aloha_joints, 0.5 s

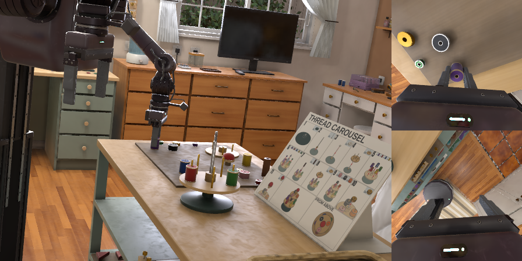R joints 5 126 -1 127 -69 31 131, 366 -353 339, -1 0 -100, 0 -100 0, 110. L joints 88 120 -128 114 -52 -14 -90, 180 510 37, 0 -1 -100, 21 -98 1, 30. Torso joints 822. Base. Camera 914 -1335 542, -30 93 -22, 94 33 13
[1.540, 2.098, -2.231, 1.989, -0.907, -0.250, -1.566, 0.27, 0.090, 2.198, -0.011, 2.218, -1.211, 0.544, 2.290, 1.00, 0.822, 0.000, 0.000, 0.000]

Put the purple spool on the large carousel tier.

[1.597, 1.994, -2.143, 2.176, -1.096, -0.317, -1.257, 0.00, 0.088, 2.198, -0.010, 2.215, -1.211, 0.546, 2.289, 1.00, 0.821, 0.000, 0.000, 0.000]
